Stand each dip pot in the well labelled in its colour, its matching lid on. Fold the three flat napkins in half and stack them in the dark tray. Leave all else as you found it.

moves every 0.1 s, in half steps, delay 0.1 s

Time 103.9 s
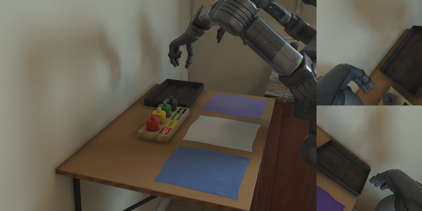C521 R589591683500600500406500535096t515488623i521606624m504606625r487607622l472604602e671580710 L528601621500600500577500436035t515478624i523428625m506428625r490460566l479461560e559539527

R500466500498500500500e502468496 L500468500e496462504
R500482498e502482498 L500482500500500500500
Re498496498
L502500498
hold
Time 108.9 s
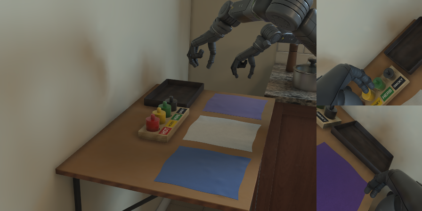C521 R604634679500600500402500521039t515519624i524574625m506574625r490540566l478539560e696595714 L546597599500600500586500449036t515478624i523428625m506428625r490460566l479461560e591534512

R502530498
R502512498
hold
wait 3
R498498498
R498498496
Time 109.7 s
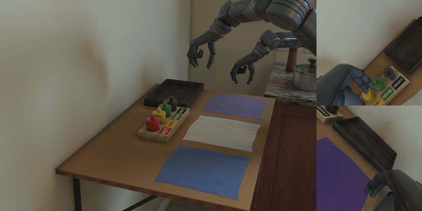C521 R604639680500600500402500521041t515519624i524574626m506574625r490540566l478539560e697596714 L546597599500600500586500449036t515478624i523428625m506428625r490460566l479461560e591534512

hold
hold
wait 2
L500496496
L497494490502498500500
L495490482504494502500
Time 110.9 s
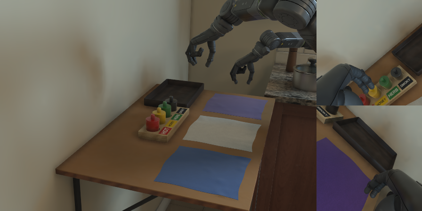C521 R604638679500600500402500521041t515519624i524574626m506574625r490540566l478539560e696596714 L543593591497600506591505459036t515478624i523428625m506428625r490460566l479461560e596532505

L491472438512480503500e535488452
L492468434516476503500e541490446
L494470430520474501500e545494440
L498470426524474501500e549498435
L502472426526474499500e552504433
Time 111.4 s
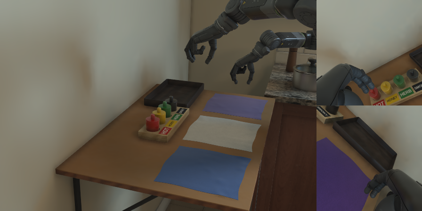C521 R604639679500600500402500521041t515519624i524574626m506574625r490540566l478539560e696596714 L542586576493598520597511478036t515478624i523428625m506428625r490460566l479461560e606530491

L508476425528474499500e554510431
L514480429532474496500e554520429
L519482435536476496500e554526427
L523488441540476492500e552536427
L525494447540478490500e548546429
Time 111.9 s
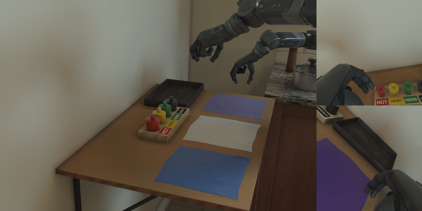C521 R604638679500600500402500521041t515519624i524574626m506574625r490540566l478539560e696596714 L545581561489589544599511502036t515478624i523428625m506428625r490460566l479461560e619535474

L525502451542480490500e544560432
L522510455541482488500e537574434
L516520459541484486500
L506532466537486484500e507604448
L497548476531490482500e490618458
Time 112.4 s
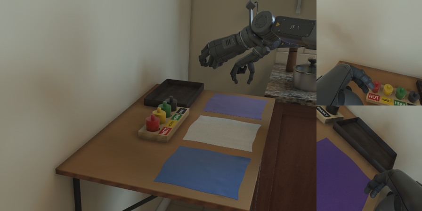C521 R604638679500600500402500521041t515519624i524574626m506574625r490540566l478539560e696596714 L550584551489570570598497518036t515478624i523428625m506428625r490460566l479461560e627554459

L490560493525496481500e472630471
L489572515519502481500e455632490
L490576539513508481500e438624509
L497578564507516482500e426618530
L505574588501522484500e416606549
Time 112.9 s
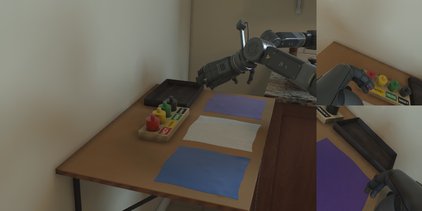C521 R604638679500600500402500521041t515519624i524574626m506574625r490540566l478539560e696596714 L548600556501559580597479514036t515478624i523428625m506428625r490460566l479461560e616584457

L516562607497526488500e411586565
L527554623492530492500e408568577
L539544630488534497500e407550591
L549534634484538501500e409532599
L557528631480540505500e413514605
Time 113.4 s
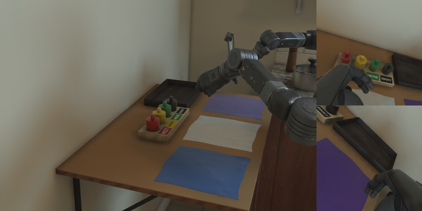C521 R604638679500600500402500521041t515519624i524574626m506574625r490540566l478539560e696596714 L555613584525564573596473490036t515478624i523428625m506428625r490460566l479461560e594600476

L561522623477538511500e422500606
L564518613473536515500e430484608
L563516601471536520500e438470609
L563514589471534522500e448458607
L558512575471532526500e459452602
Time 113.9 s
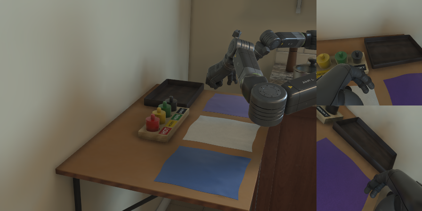C521 R604639679500600500402500521041t515519624i524574626m506574625r490540566l478539560e696596714 L570619610535581547592480466036t515478624i523428625m506428625r490460566l479461560e577596502

L551510563471528528500e469446596
L547510554472526530500e477444595
L540510542472522530500e485442587
L532508532474520529500e490448573
L525506525475516527500e496448566
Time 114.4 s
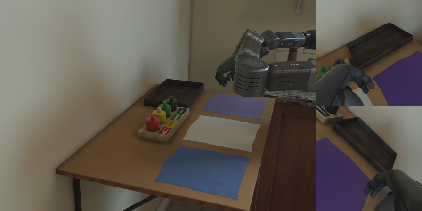C521 R604639679500600500402500521041t515519624i524574626m506574625r490540566l478539560e696596714 L580622622521596519587491451036t515478624i523428625m506428625r490460566l479461560e572582523

L519504519479514525500e501452560
L515502515483512523500e505456554
L511502509485510521500e504466542
L508502506487506517500e504474534
L506500502491506513500e505478526
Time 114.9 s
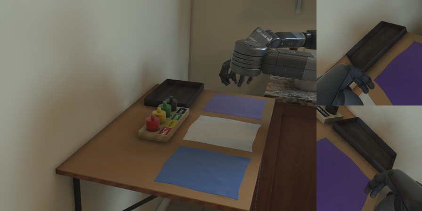C521 R604639679500600500402500521041t515519624i524574626m506574625r490540566l478539560e696597714 L582624625504600503583498444036t515478624i523428625m506428625r490460566l479461560e572573535

L504496502494504508500
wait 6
L502498496
hold
hold
hold
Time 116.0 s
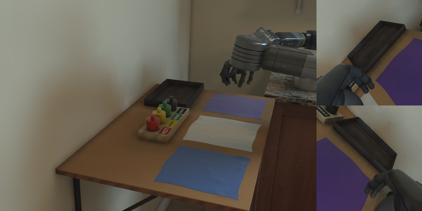C521 R604639679500600500402500521041t515519624i524574626m506574625r490540566l478539560e696596714 L583624625500600500582500443036t515478624i523428625m506428625r490460566l479461560e573571537

R500502498 L502510500t500501500
R500506498 L504522504i500499500m500499500
R500514498 L507542512
R502518498 L507554516500500502500t500502500i500499500m500498500
R502524498 L509572520m500499500e500538530
R502528498 L509580522i500499500m500499500e502540534
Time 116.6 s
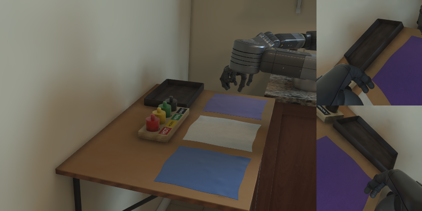C521 R604642680500600500402500521041t515519624i524574626m506574625r490540566l478539560e697598713 L583632628500600500582500443038t515479624i523427625m506426626r490460566l479461560e573577541

R500534498e502504500 L509582520
R500538496 L507578516
R500540498 L504564508
R502542496 L504554502
R502534498 L502538500
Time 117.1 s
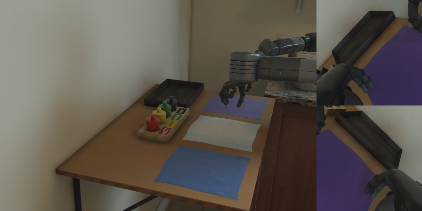C521 R604651680500600500402500521041t515519624i524574626m506574625r490540566l478539560e697600713 L585651632500600500582500443040t515480624i523426625m506426626r490460566l479461560e573587546

R502524498 L502526498
R500516498 L500516498
R500512496 L500512496
hold
R502502498
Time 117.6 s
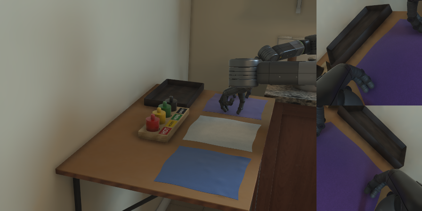C521 R604656680500600500402500521041t515519624i524574626m506574625r490540566l478539560e697601713 L585656632500600500582500442040t515481624i523426625m506426625r490460566l479461560e573590547

hold
hold
R502502498502500502500 L502502498500500502500
R502504498502500504500 L502504498500500504500
hold
Rt500501500 Lt501501501
